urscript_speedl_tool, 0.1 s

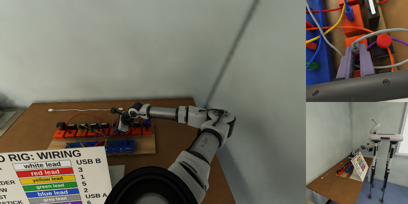R -225 620 368, -64 77 -2, -4 0 100, 11. Base. Camera 1482, 0 72 69, 100 0 0

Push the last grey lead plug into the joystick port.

speedl(in_tool([0.008, 0.001, -0.009, 0.00, -0.07, 0.01]), a=5)
rq_move(175)
set_base([0.000, 0.000, 0.00])
